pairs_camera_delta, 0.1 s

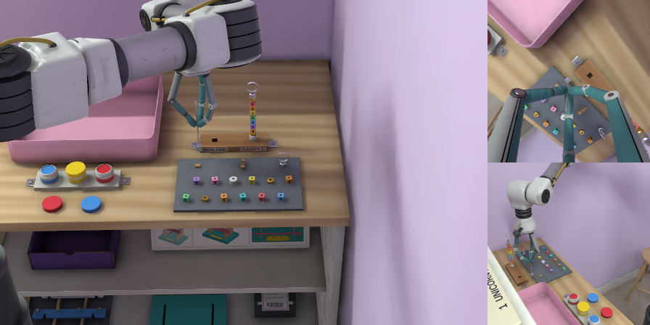R -101 -91 1813, 2 76 65, 96 -20 20, 0, tips 0 -9 199, 3 2 199, -3 2 199. Base. Camera 1231, -2 -75 -66

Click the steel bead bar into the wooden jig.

position x=+17 y=-17 z=+20 rotation rx=+0.6 ry=+0.9 rz=+0.8 thumb thumb_x=+0 thumb_y=+5 thumb_z=-2 index index_x=-6 index_y=-5 index_z=-3 middle middle_x=+5 middle_y=-5 middle_z=-2 | base forward=+0 left=+0 turn_left=+0.0
